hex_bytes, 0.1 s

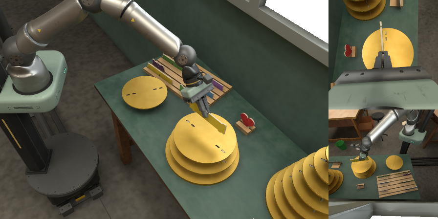R 156 837 704, 37 82 -43, -75 0 -66, 4. Base. Camera 1054, 0 76 65, 100 0 0

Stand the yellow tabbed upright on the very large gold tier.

80E83383B800800800FFF800800800
